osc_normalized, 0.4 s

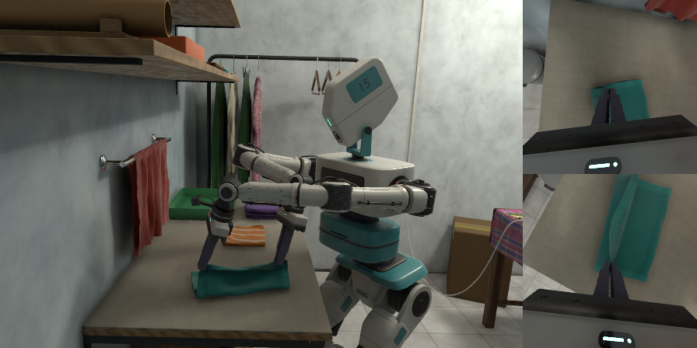R 392 -9 807, 26 -4 -96, -21 -98 -2, 5. L 625 -92 814, 23 -25 -94, -37 -92 16, 5. Base. Camera 1152 977 1349, -56 -81 -20, -83 56 3

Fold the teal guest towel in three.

[-0.055, -0.186, -0.015, 0.022, -0.006, -0.006, 0.90, -0.067, -0.200, -0.014, -0.030, -0.014, -0.013, 0.90, 0.000, 0.000, 0.000]
